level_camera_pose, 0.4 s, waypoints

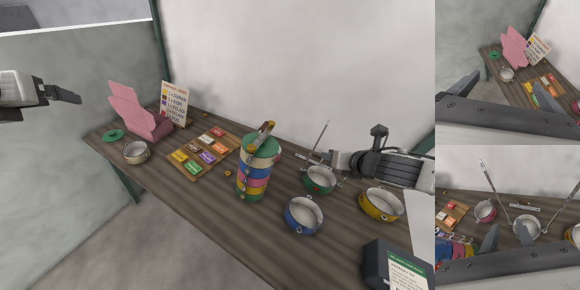R 370 385 371, 8 62 78, 99 4 -13, 36. L -369 167 320, -21 57 79, 97 0 26, 110. Base. Head -5 42. Camera 601, 0 67 74, 100 0 0
R593596343508562578599504487036 L408542330479557579597500526110 B500500500 E500500

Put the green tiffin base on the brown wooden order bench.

R592622346505564576600500494036
